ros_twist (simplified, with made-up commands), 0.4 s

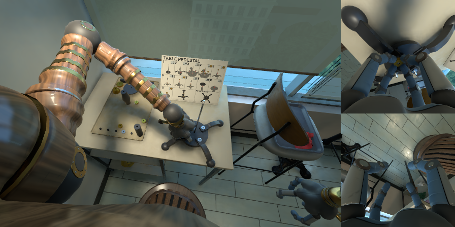R 303 -500 933, 0 0 -100, 0 100 0, 80, tips 0 -50 179, 50 0 179, 0 50 179, -50 0 179. L 473 50 933, 20 -23 -95, 70 71 -2, 22, tips 0 22 178, 20 0 177, -1 -20 177, -21 0 179. Base. Camera 100 20 1702, 52 17 -84, 31 -95 0

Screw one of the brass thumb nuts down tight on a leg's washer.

right_twist: {linear: {x: 0.000, y: 0.000, z: 0.000}, angular: {x: 0.00, y: 0.00, z: 0.00}}
right_gripper: {position: 0.079}
right_thumb: {thumb_x: 0.000, thumb_y: 0.000, thumb_z: 0.000}
right_index: {index_x: 0.000, index_y: 0.000, index_z: 0.000}
right_middle: {middle_x: 0.000, middle_y: 0.000, middle_z: 0.000}
right_ring: {ring_x: 0.000, ring_y: 0.000, ring_z: 0.000}
left_twist: {linear: {x: -0.002, y: 0.000, z: -0.002}, angular: {x: 0.42, y: -0.44, z: -1.89}}
left_gripper: {position: 0.006}
left_thumb: {thumb_x: 0.000, thumb_y: 0.000, thumb_z: 0.000}
left_index: {index_x: 0.000, index_y: 0.000, index_z: 0.000}
left_middle: {middle_x: 0.000, middle_y: -0.002, middle_z: 0.004}
left_ring: {ring_x: 0.000, ring_y: 0.000, ring_z: 0.000}
cmd_vel: {linear: {x: 0.000, y: 0.000}, angular: {z: 0.000}}
